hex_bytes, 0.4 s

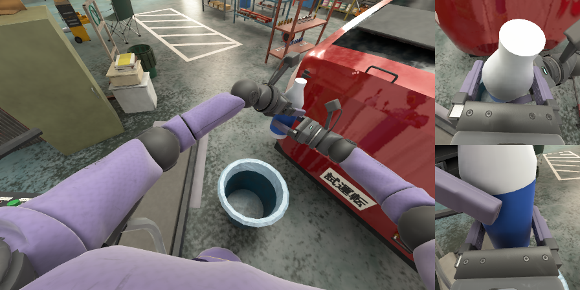R 204 342 370, -70 0 72, 72 0 70, 62. L 210 289 369, 84 43 33, 37 -1 -93, 68. Head 10 52. Camera 1525, 0 79 61, 100 0 0

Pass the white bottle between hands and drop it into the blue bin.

64580C8007F47C58023B195C8016A57FC7F7816000800800
